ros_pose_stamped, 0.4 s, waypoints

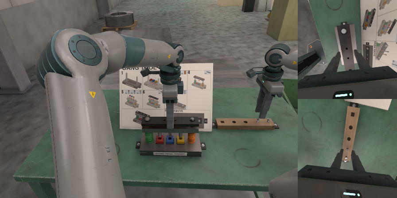R 596 -412 936, 0 1 -100, 94 -34 0, 33. L 607 -6 1002, 0 1 -100, 94 -35 0, 57. Base. Camera 45 193 1485, 82 -18 -54, -26 -96 -7
right_pose: {position: {x: 0.5965, y: -0.4121, z: 0.9358}, orientation: {x: -0.820, y: -0.572, z: -0.002, w: 0.002}}
right_gripper: {position: 0.0328}
left_pose: {position: {x: 0.6067, y: -0.0058, z: 1.0018}, orientation: {x: -0.820, y: -0.572, z: -0.002, w: 0.004}}
left_gripper: {position: 0.0569}
base: {forward: 0.0000, left: 0.0000, turn_left: 0.000}

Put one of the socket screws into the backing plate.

right_pose: {position: {x: 0.5969, y: -0.4119, z: 0.9203}, orientation: {x: -0.820, y: -0.572, z: -0.001, w: 0.002}}
left_pose: {position: {x: 0.6066, y: -0.0029, z: 1.0288}, orientation: {x: -0.820, y: -0.572, z: -0.002, w: 0.004}}
base: {forward: 0.0001, left: 0.0000, turn_left: 0.000}
